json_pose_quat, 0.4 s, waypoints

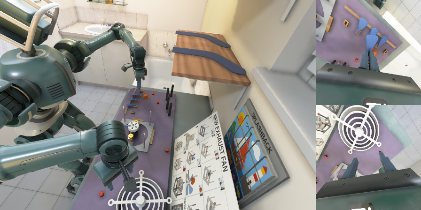R 510 -344 182, -1 0 -100, -58 -82 0, 63. L 431 216 141, 0 0 -100, -40 92 0, 4. Base. Camera 622 -532 675, -6 75 -66, 99 15 7
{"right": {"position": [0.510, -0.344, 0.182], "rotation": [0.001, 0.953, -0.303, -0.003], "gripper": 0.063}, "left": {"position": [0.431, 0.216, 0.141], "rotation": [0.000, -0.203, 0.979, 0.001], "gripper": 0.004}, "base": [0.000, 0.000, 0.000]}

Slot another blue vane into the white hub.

{"left": {"position": [0.447, 0.092, 0.154], "rotation": [-0.002, -0.439, 0.898, -0.009], "gripper": 0.000}}
